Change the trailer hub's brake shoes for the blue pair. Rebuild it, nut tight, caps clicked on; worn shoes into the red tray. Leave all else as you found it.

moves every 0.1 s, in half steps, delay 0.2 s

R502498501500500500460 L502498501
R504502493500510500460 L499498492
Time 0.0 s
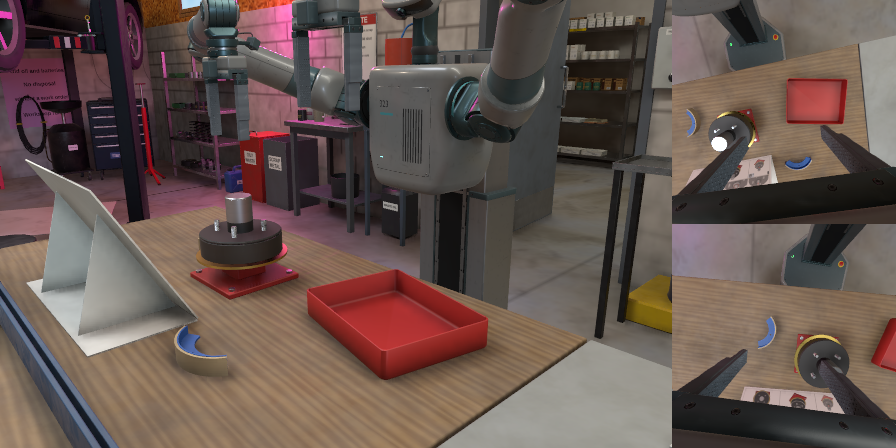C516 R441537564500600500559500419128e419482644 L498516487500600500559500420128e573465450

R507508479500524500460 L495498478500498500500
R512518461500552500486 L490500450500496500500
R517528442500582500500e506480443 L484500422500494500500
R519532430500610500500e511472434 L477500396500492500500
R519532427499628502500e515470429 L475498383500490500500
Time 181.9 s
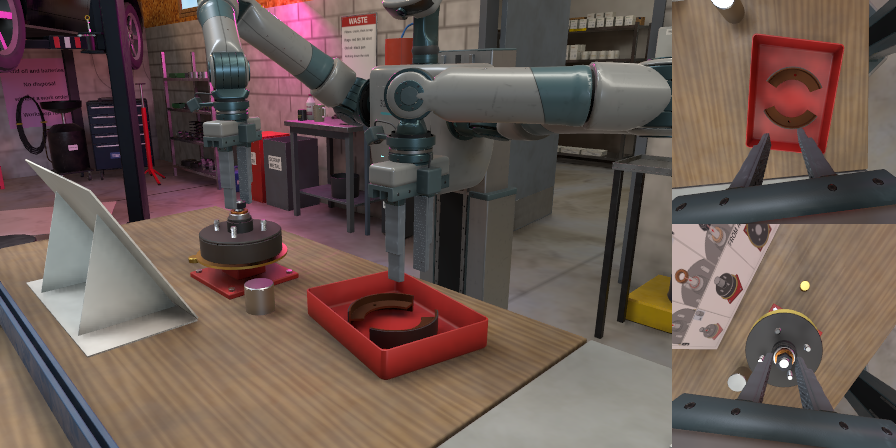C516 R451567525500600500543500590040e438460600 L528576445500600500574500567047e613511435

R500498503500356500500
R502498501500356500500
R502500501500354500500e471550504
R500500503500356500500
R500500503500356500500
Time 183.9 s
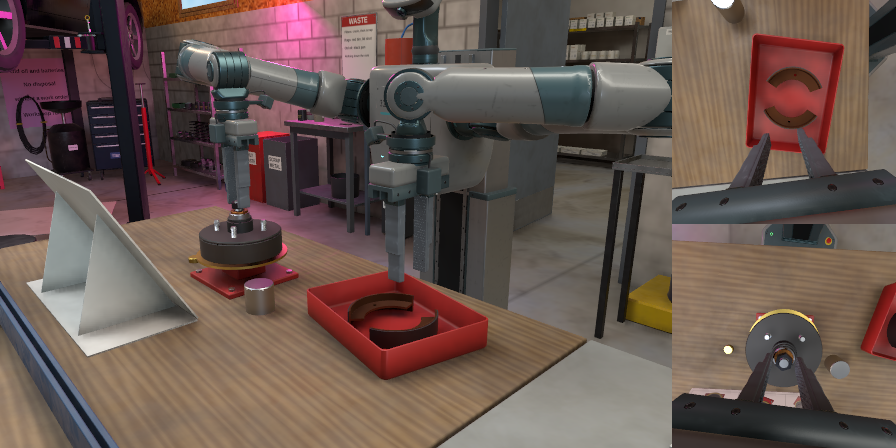C516 R451567525500600500565500424040e419495604 L528576445500600500574500567047e613511435

R500500503500404500500
R500498503500450500500
hold
hold
hold
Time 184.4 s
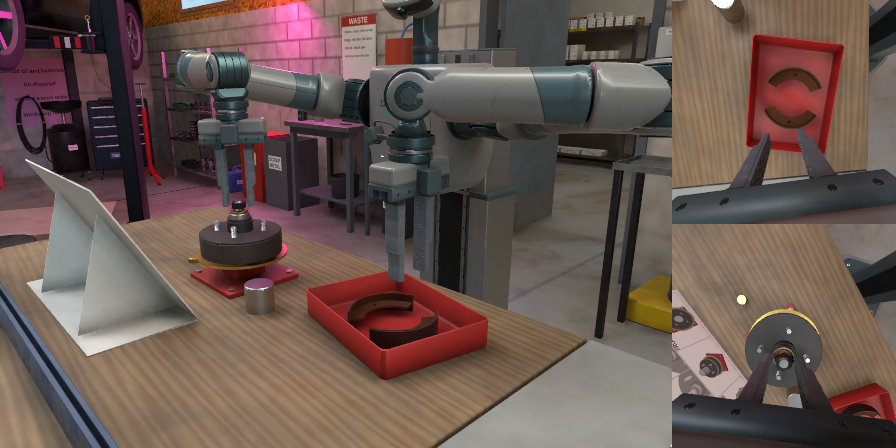C516 R451567525500600500600500499040e418500604 L528576445500600500574500567047e613511435

R500500503500500500460
hold
hold
hold
R502500504500508500500
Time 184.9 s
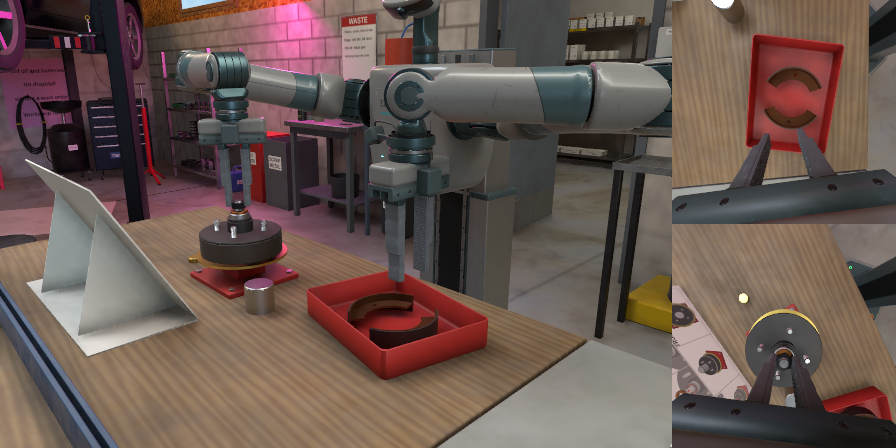C516 R451567525500600500600500501026e418500604 L528576445500600500574500567047e613511435

R502500504500548500500e504488498
R502502504500594500500
R502502504500626500500
R502502504500638500500
R502502504500642500500e507476498
R502502504500642500500
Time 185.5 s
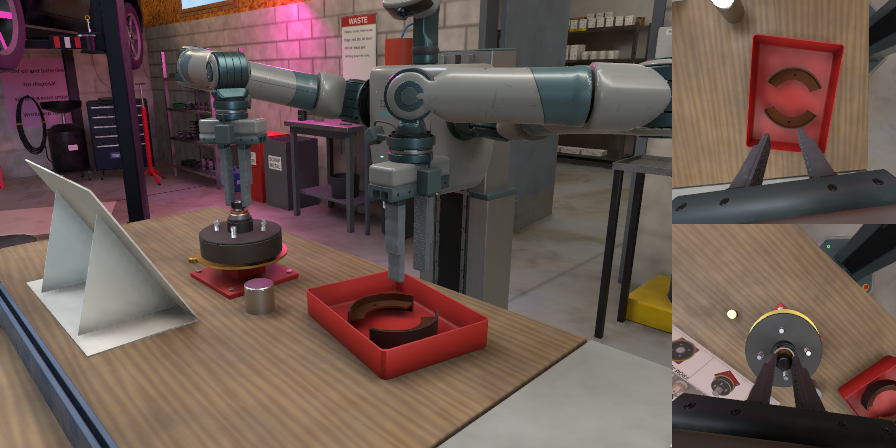C516 R451567525500600500591500458026e418497604 L528576445500600500574500567047e613511435

R502502504500642500500
R502502504500642500500e511470496
R502502504500642500500
R502502504500642500500
R502502504500642500500
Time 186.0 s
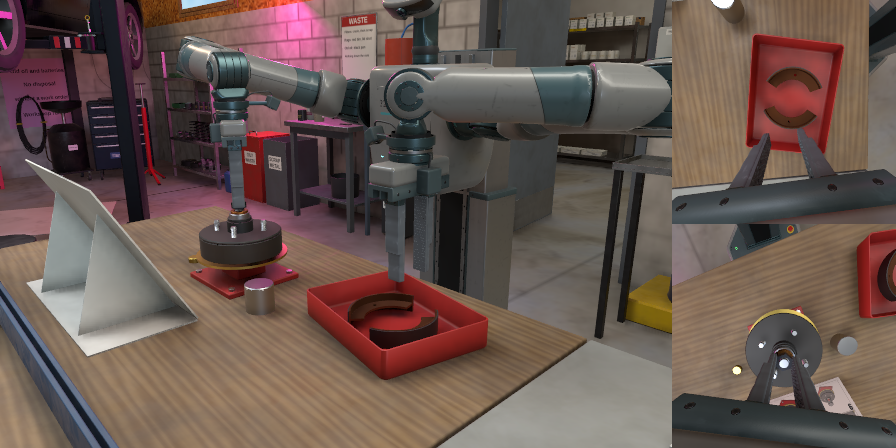C516 R451567525500600500508500400026e420492604 L528576445500600500574500567047e613511435

R502502504500642500500e514468493
R502502504500642500500
R502502504500642500500
R502502504500642500500e518466491
R502502504500642500500
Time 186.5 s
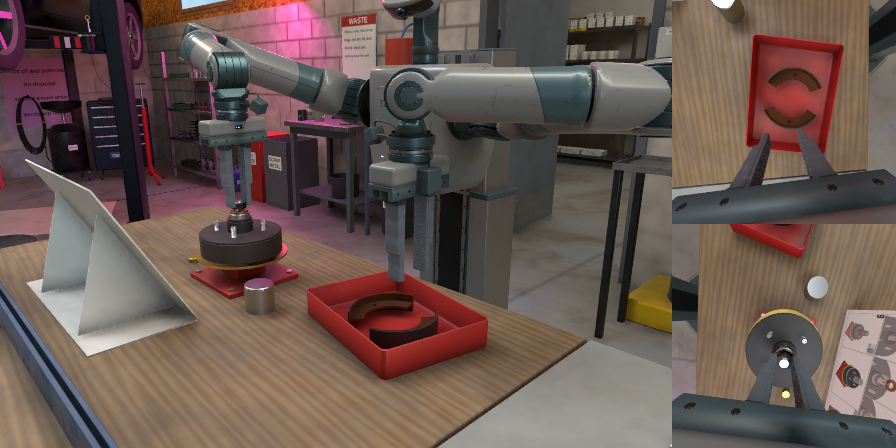C516 R451567525500600500417500445026e423484604 L528576445500600500574500567047e613511435

R502502504500642500500
R502502504500642500500e523462491
R502502504500642500500
R502502504500642500500
R502502504500642500500e530456486
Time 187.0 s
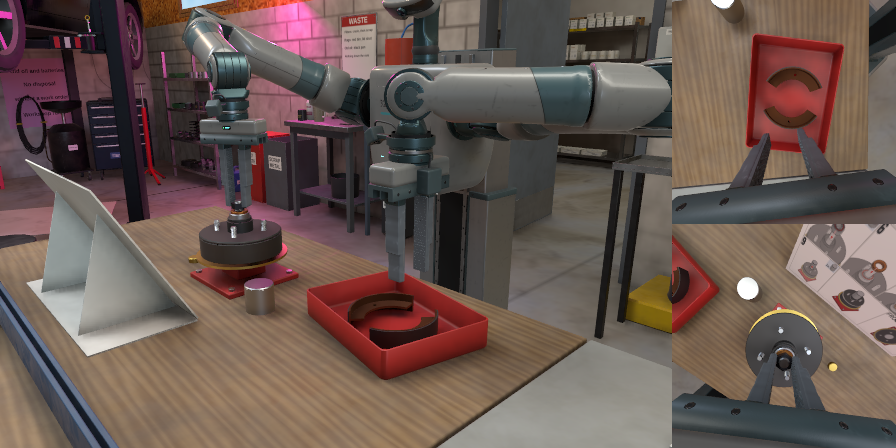C516 R451567525500600500411500546026e426476604 L528576445500600500574500567047e613511435

R500502503500642500500
R500502503500642500500
R500502503500636500500
R500502503500596500500
R500502503500550500500
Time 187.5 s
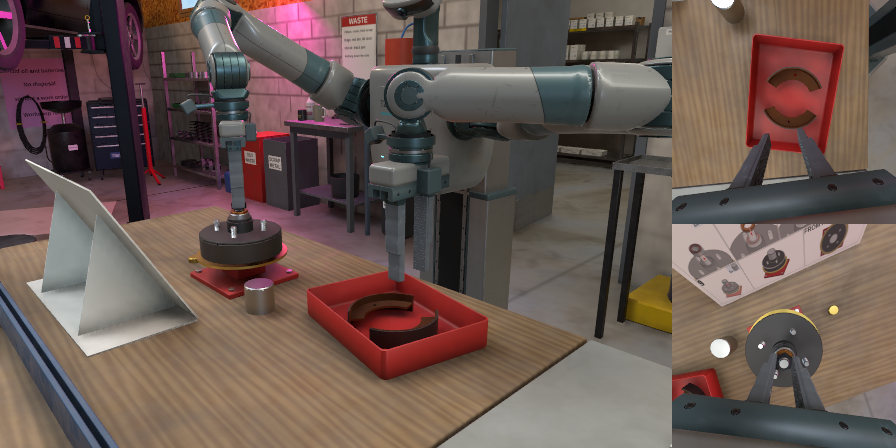C516 R451567525500600500497500600026e433466602 L528576445500600500574500567047e613511435

hold
hold
hold
R502502504500500500514
hold
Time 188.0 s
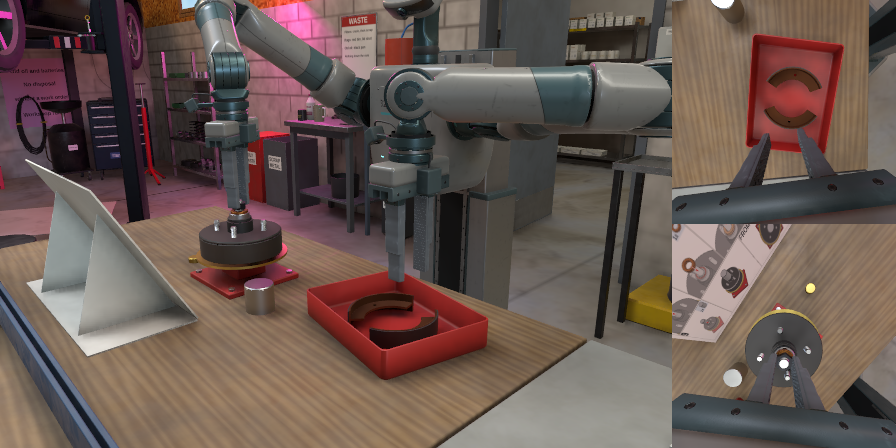C516 R451567525500600500538500592026e436462601 L528576445500600500574500567047e613511435

hold
hold
R500496503500490500500
R500496503500450500500
R500496503500404500500e475534505
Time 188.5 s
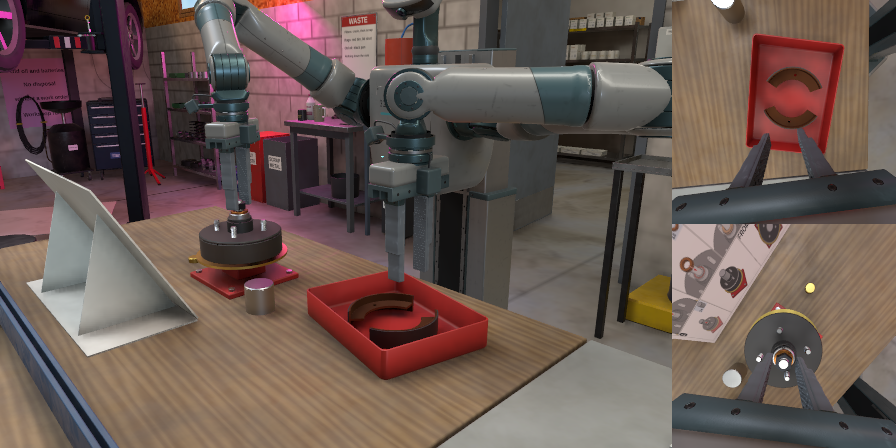C516 R451568525500600500538500592040e436462601 L528576445500600500574500567047e613511435

R502498501500372500500
R500498503500360500500
R500498503500356500500
R500498503498354499500e468550507
R500500503498354499500
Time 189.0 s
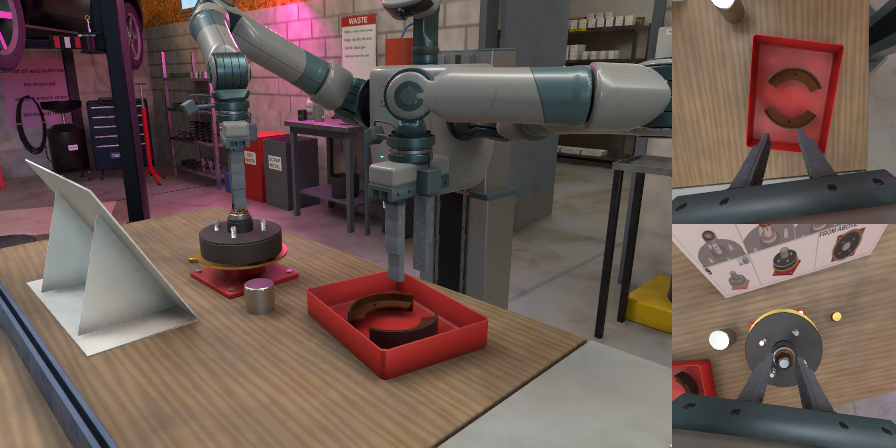C516 R451567525500600501463499593040e431469602 L528576445500600500574500567047e613511435

R500500503498356499500
R500500503500356500500e477544502
R500498503500356500500
R502498501500354500500
R502498501500354500500e483540499
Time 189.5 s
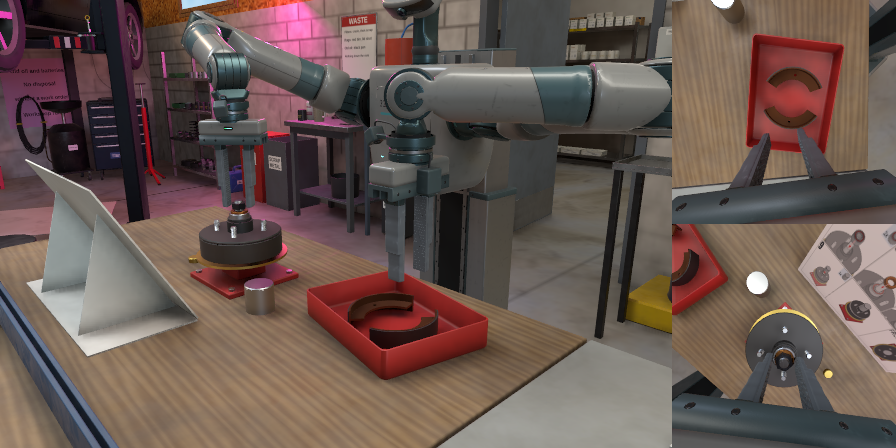C516 R451567525500600500401500510040e425479604 L528576445500600500574500567047e613511435

R500500503500354500500
R500500503500356500500
R500500503500356500500e488536498
R500498503500356500500
R500498503500354500500
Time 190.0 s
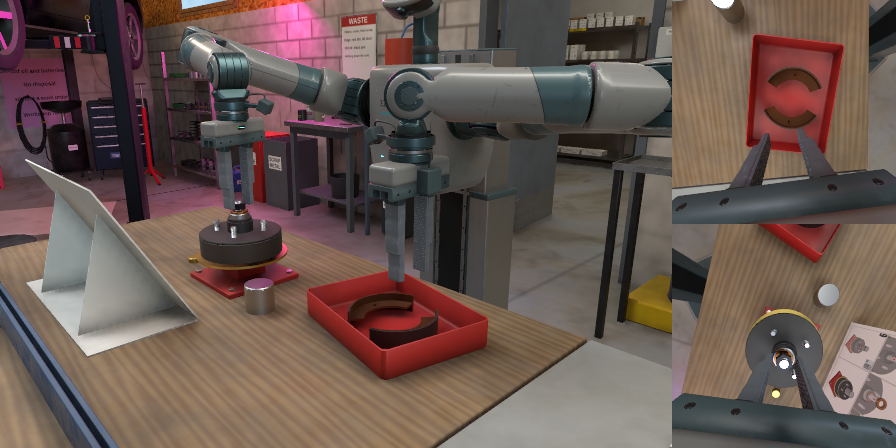C516 R451567525500600500445500416040e421487604 L528576445500600500574500567047e613511435

R502498504500354500500e491532495
R502498504500356500500
R500498503500356500500
R500500503500356500500e494530495
R500500503500354500500
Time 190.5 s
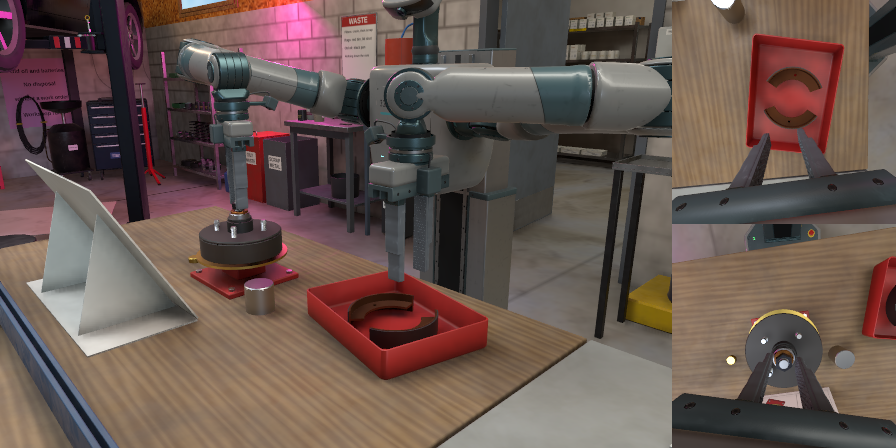C516 R451567525500600500549500413040e419494604 L528576445500600500574500567047e613511435

R500498503500354500500
R500498503500362500500e495524496
R500498503500404500500
R500498503500450500500
hold
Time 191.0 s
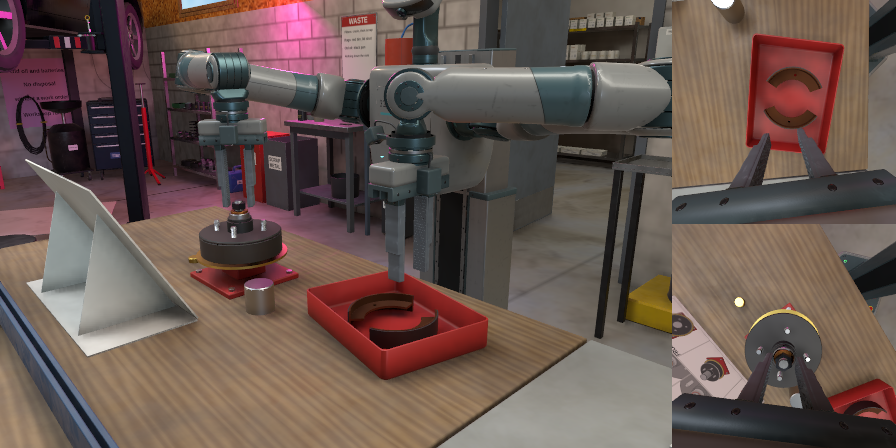C516 R451567525501600500600499500040e418500604 L528576445500600500574500567047e613511435

hold
hold
R500500503499500502460
hold
hold
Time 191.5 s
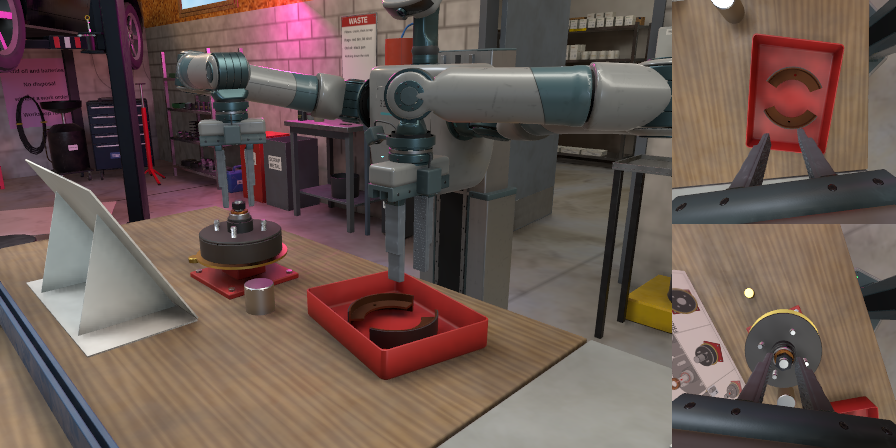C516 R451567525501600500599499513039e418501604 L528576445500600500574500567047e613511435

hold
R502500504500508500500
R502500504500550500500
R502502504500596500500
R502502504500630500500e504480501
R502502504500642500500
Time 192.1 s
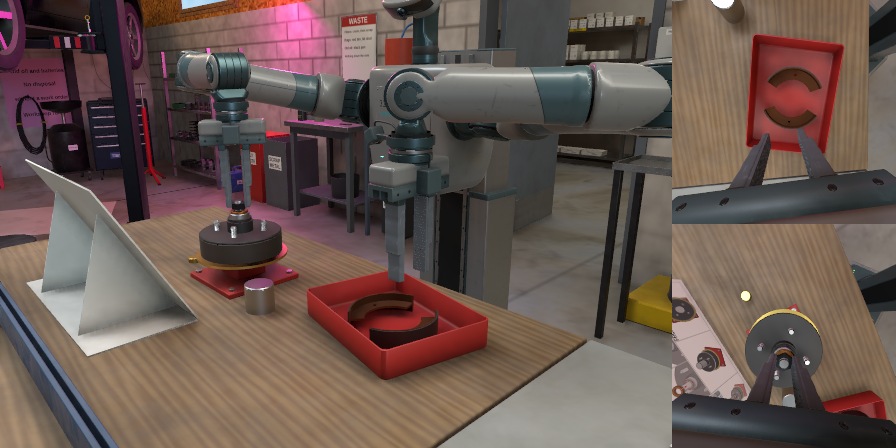C516 R451567525500600500600500498026e418500604 L528576445500600500574500567047e613511435

R502502504500644500500
R502502504500646500500e508476496
R502502504500646500500
R502502504500646500500
R502502504500646500500e511472493
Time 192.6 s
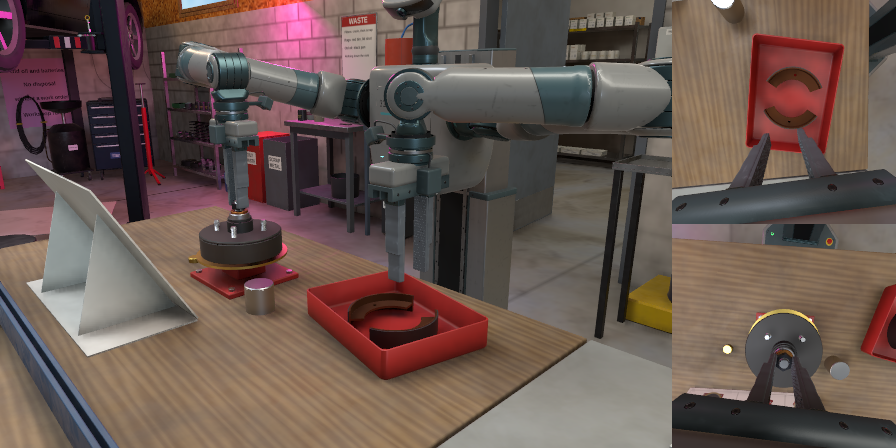C516 R451567525500600500548500412026e419495604 L528576445500600500574500567047e613511435

R502502504500646500500
R502502504500646500500
R502502504500646500500e512470495
R502502504500646500500
R502502504500646500500e516464493
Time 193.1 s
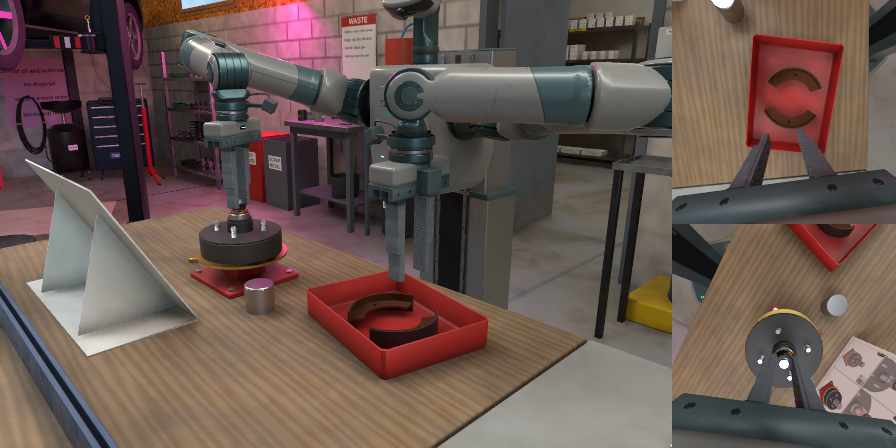C516 R451568525500600500444500417026e421489604 L528576445500600500574500567047e613511435

R502502504500646500500
R502502504500646500500
R502502504500646500500e519462493
R502502504500646500500
R502502504500646500500
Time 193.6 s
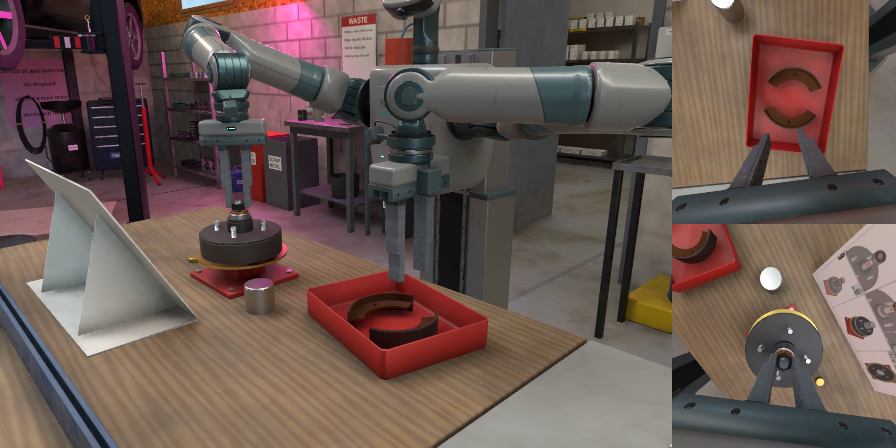C516 R451568525500600500401500511026e424481604 L528576445500600500574500567047e613511435

R502502504500646500500e527458489
R502502504500646500500
R502502504500646500500
R502502504500646500500
R502502504500638500500e535456483
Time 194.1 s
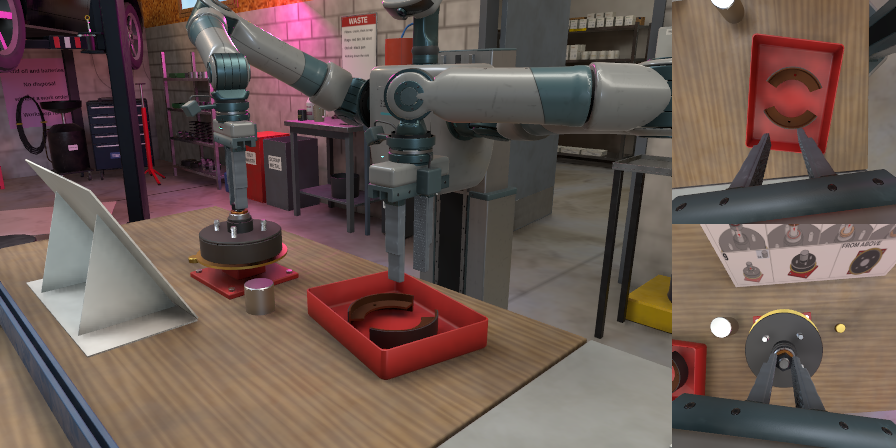C516 R451568525500600500464500593026e429472603 L528576445500600500574500567047e613511435

R502502504500596500500
R502502504500550500500
hold
hold
hold
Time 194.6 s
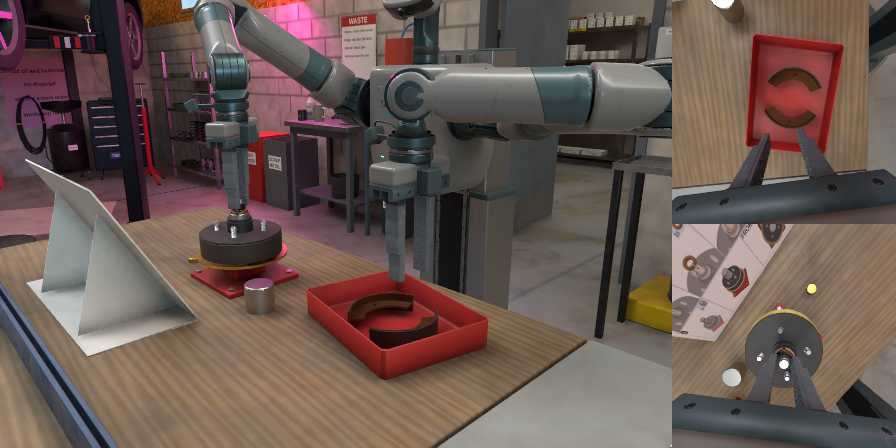C516 R451568525500600500538500593026e435463601 L528576445500600500574500567047e613511435

R502500504500500500514
hold
hold
hold
R502498501500490500500
R500498503500450500500
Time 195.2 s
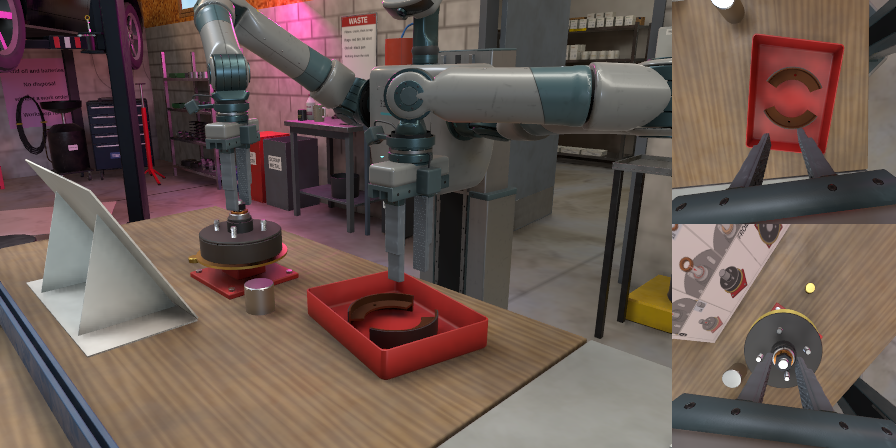C516 R451568525500600500539500592040e436463601 L528576445500600500574500567047e613511435

R500498503500406500500
R499498502500372500500
R499498502500360500500e465550508
R500498503500356500500
R500498503500354500500
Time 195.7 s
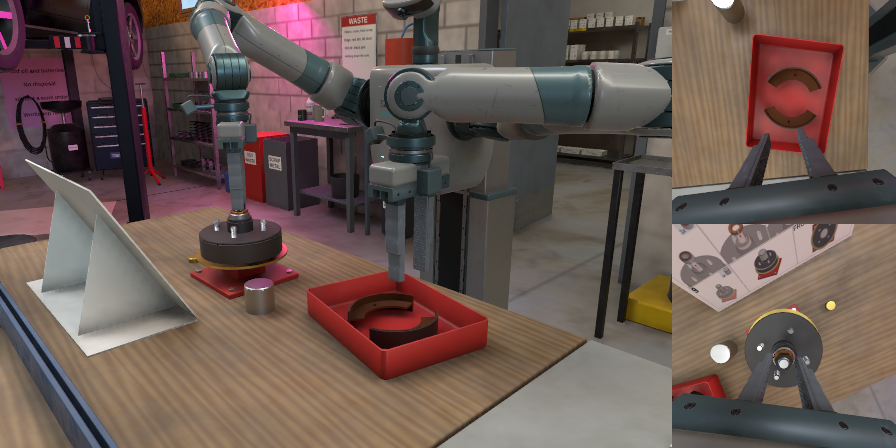C516 R451568525500600501484499599040e432468602 L528576445500600500574500567047e613511435

R502500504500354500500e475546505
R500500503498354499500
R500500503498356499500
R500498503500356500500e480542502
R500498503500356500500
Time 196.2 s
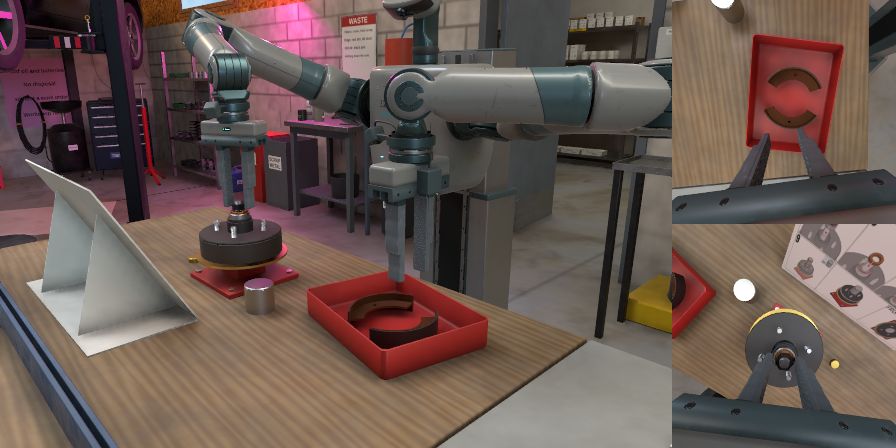C516 R451568525500600500405500531040e426478603 L528576445500600500574500567047e613511435

R500498503500354500500
R500498503500354500500e486538498
R500500503500354500500
R502500504500356500500
R503500503500356500500e490532497
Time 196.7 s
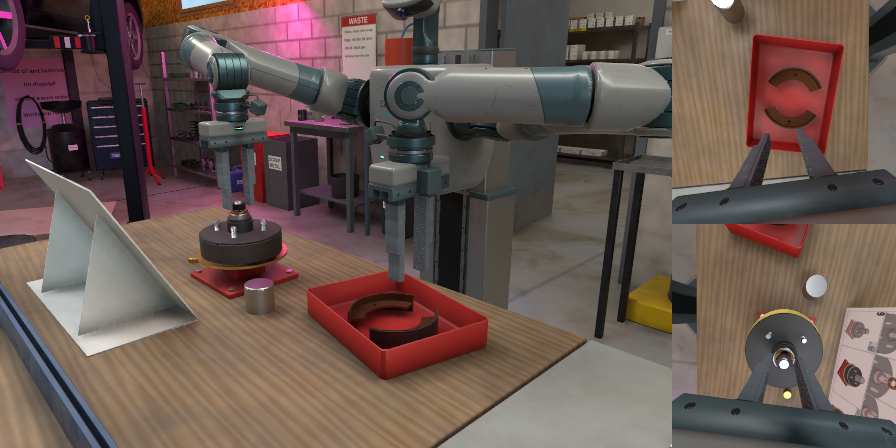C516 R451568525500600500429500430040e422487604 L528576445500600500574500567047e613511435

R500498503500356500500
R500498503500354500500
R500498503500354500500e492532494
R500500503500356500500
R500498503500356500500
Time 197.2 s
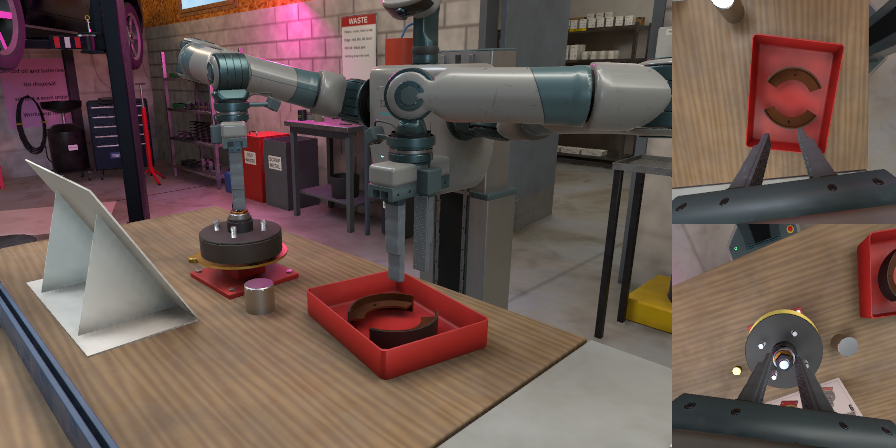C516 R451568525500600500529500404040e419493604 L528576445500600500574500567047e613511435

R500498503500356500500e496526492
R500498503500354500500
R500500503500362500500
R500500503500402500500
hold
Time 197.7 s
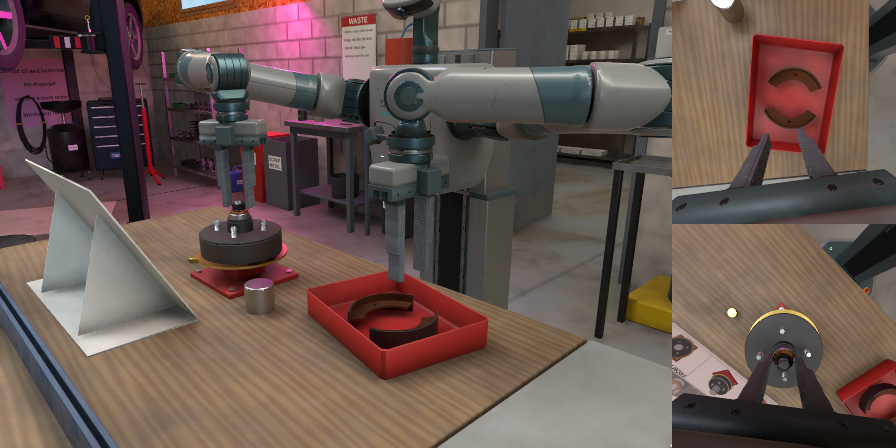C516 R451568525501600500598499481040e418499604 L528576445500600500574500567047e613511435

R500498503
R503498503499498502500
hold
R500498503
hold
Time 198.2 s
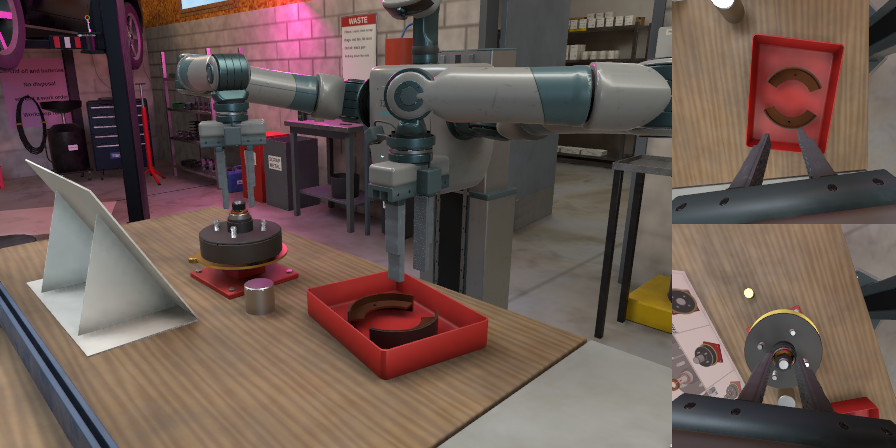C516 R451568525500600500599500513040e417502603 L528576445500600500574500567047e613511435

hold
hold
R499498504
hold
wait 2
R500498503500500500460
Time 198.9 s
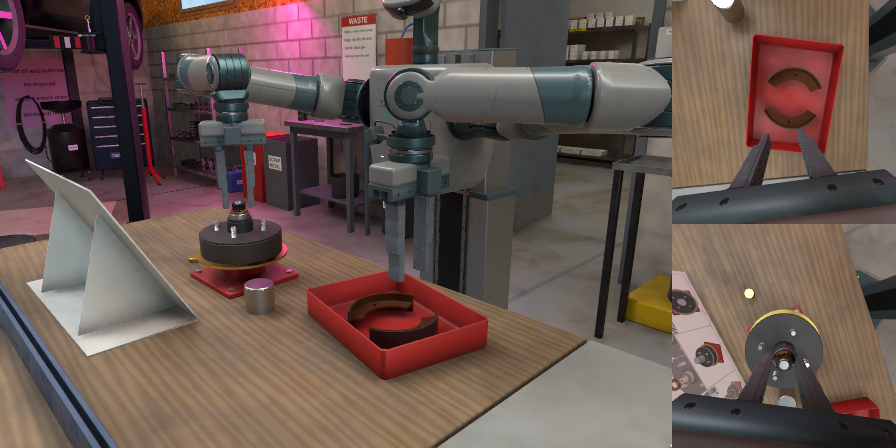C516 R451568525500600500599500513040e417502604 L528576445500600500574500567047e613511435

hold
hold
hold
R500498503500508500500
R502498501500548500500e504490495
R502498501500594500500
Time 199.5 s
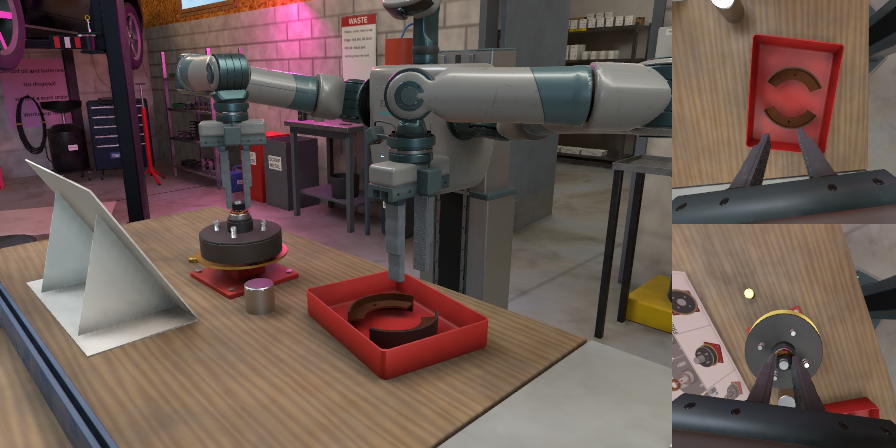C516 R451568525500600500599500513026e417502604 L528576445500600500574500567047e613511435

R502500501500628500500e506476499
R502500501500642500500
R500500500500644500500
R499500502500646500500e507476498
R499500502500646500500
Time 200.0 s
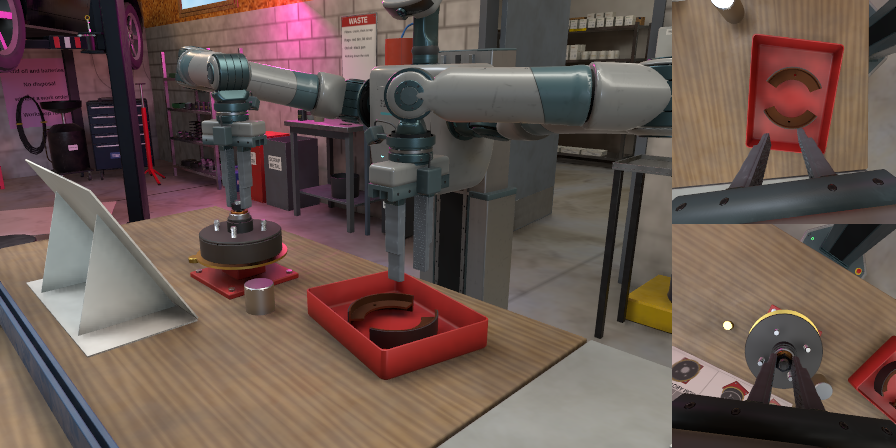C516 R451568525500600500580500441026e418498604 L528576445500600500574500567047e613511435

R499500502500646500500
R499500502500646500500e510472498
R497500503500644500500
R497500503500644500500
R499500504500644500500e513468497
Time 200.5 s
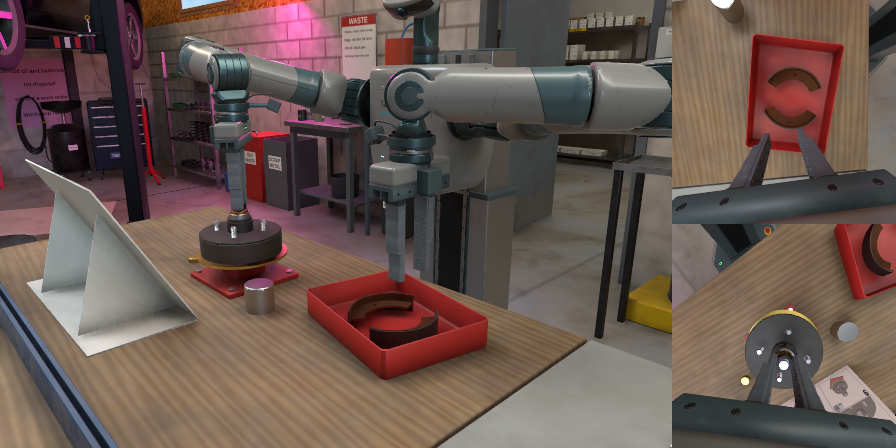C516 R451568525500600500484500401026e420493604 L528576445500600500574500567047e613511435

R499500504500646500500
R499500504500646500500
R499500504500646500500
R501500506500646500500e518462494
R501500506500646500500
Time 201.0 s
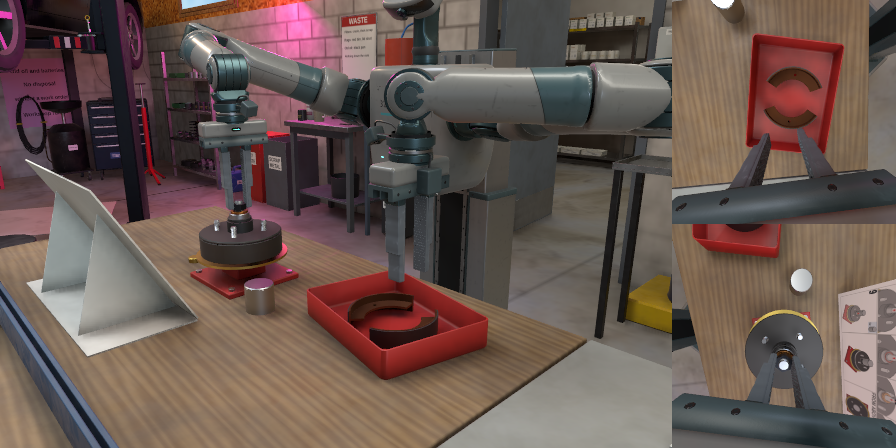C516 R451568525500600500405500468026e422485604 L528576445500600500574500567047e613511435

R501500506502644501500
R501500506500644500500
R501500506500644500500e525458489
R502500504500646500500
R502500504500646500500
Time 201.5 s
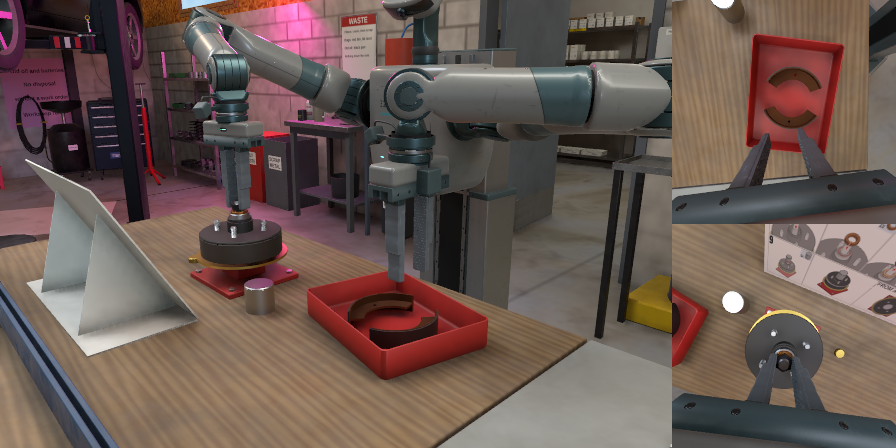C516 R451568525500600500428500569026e426477604 L528576445500600500574500567047e613511435

R502500504500646500500
R502498504500636500500e535456483
R502498504500596500500
R503498503500550500500
hold
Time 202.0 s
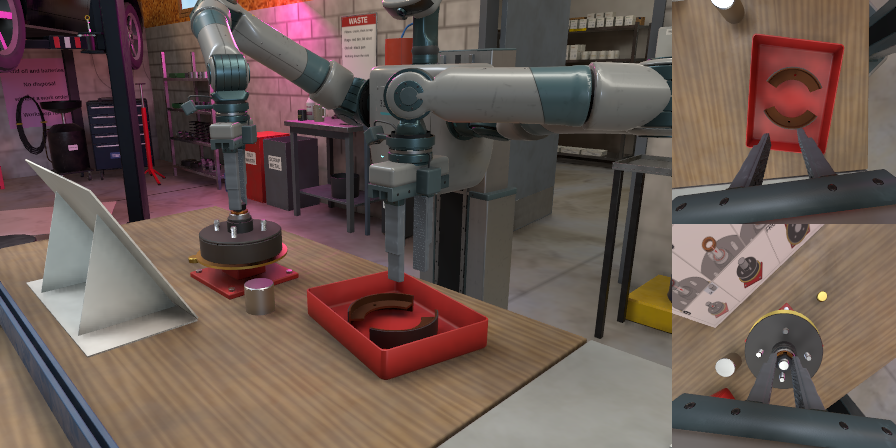C516 R450568525500600500525500597026e433467602 L528576445500600500574500567047e613511435

hold
hold
R503498503500500500514
hold
hold
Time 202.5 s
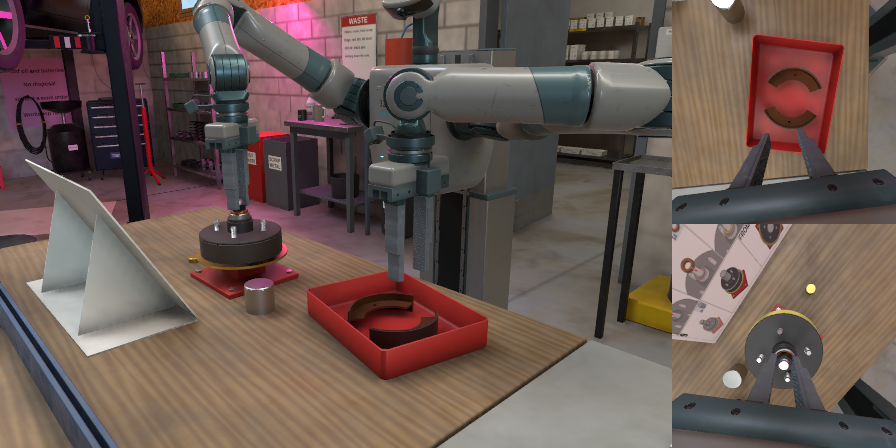C516 R450568525500600500538500592026e435464601 L528576445500600500574500567047e613511435

hold
R499498502500490500500
R500498503500450500500
R500498503500404500500
R500498503500372500500
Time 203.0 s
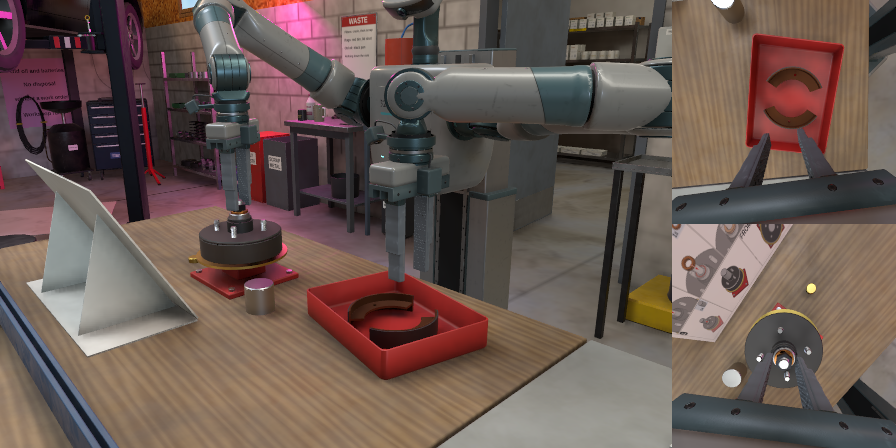C516 R451568525500600500535500594040e435464601 L528576445500600500574500567047e613511435

R499498504500358500500e467550509
R500498503500356500500
R500498503500354500500
R502498501500356500500e475548502
R500498503500356500500
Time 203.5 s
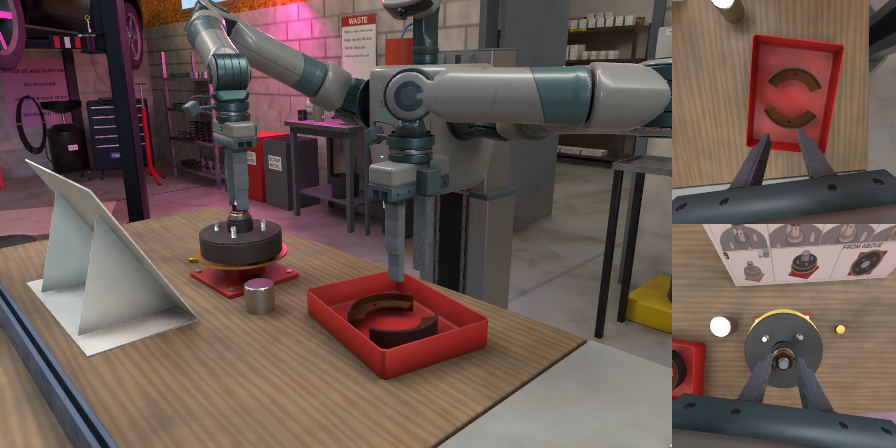C516 R451568525500600500443500582040e429473603 L528576445500600500574500567047e613511435

R500500503500356500500e480542502
R502500504501354498500
R500498503500354500500
R500498503500354500500e484538500
R500500503500356500500
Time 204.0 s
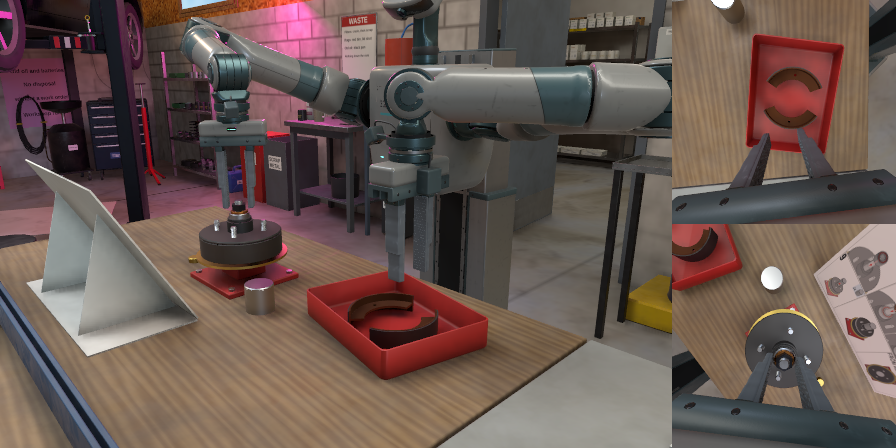C516 R451568525500600500401500488040e424482604 L528576445500600500574500567047e613511435

R500500503500356500500
R500500503501356498500e488536495
R500498503500354500500
R500498503500354500500
R502498504500354500500e493530496
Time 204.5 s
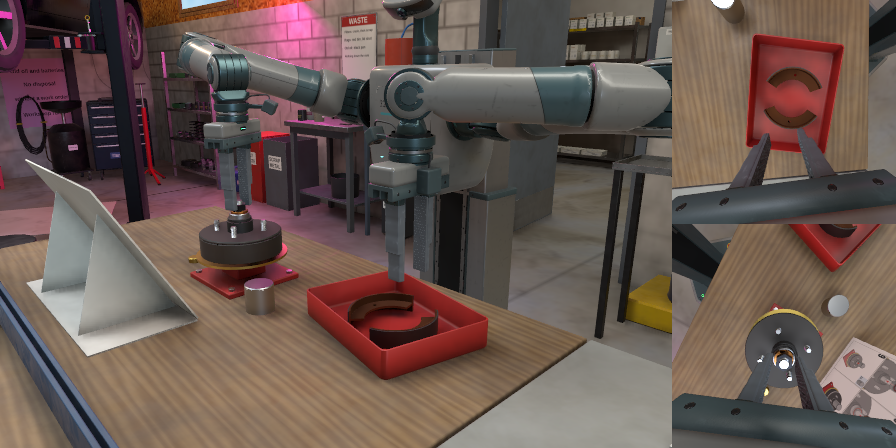C516 R451568525500600500465500406040e420490604 L528576445500600500574500567047e613511435

R500500503500356500500
R500498503500356500500
R500500503500356500500e494530495
R500498503500354500500
R500498503500354500500
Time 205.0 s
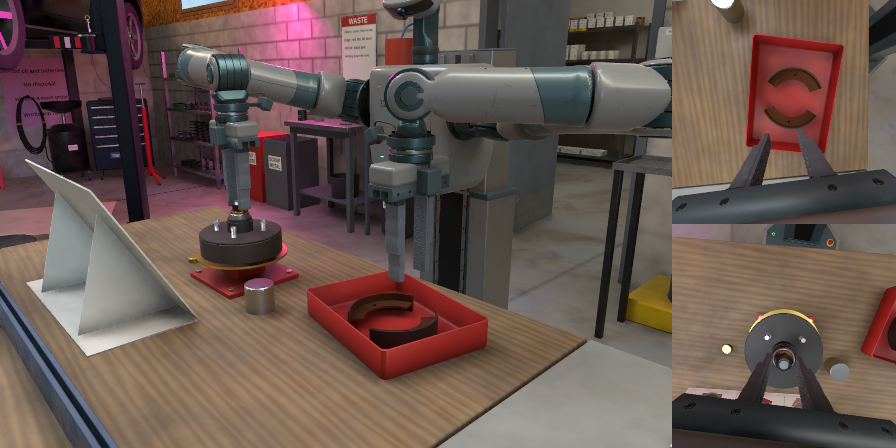C516 R451568525500600500567500426040e419497604 L528576445500600500574500567047e613511435

R500498503500362500500e497522495
R500498503500404500500
R500500503499450502500
hold
hold
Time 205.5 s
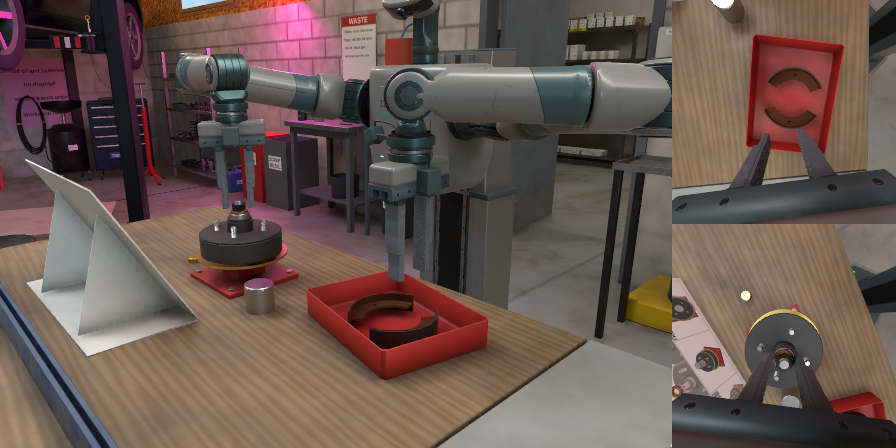C516 R451568525501600500599499510040e418501604 L528576445500600500574500567047e613511435

hold
hold
hold
R502498504
R503498503
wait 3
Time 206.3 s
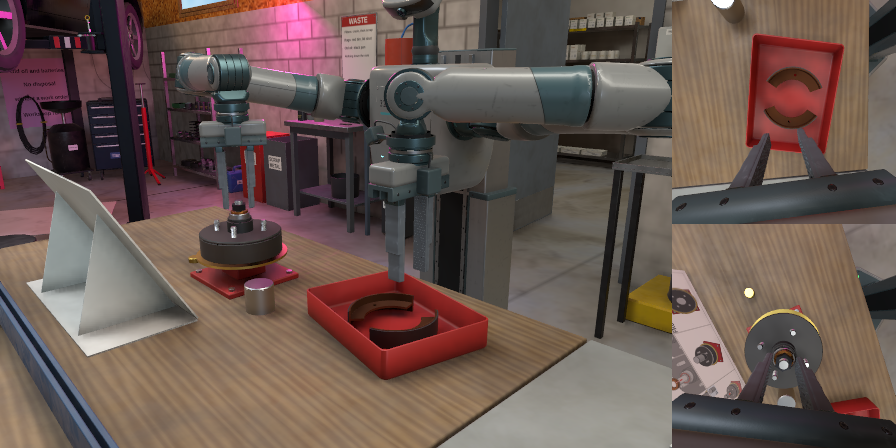C516 R451568525500600500599500514040e417502604 L528576445500600500574500567047e613511435

R500498503500500500460
hold
hold
hold
R502498504500508500500
R502498504500546500500
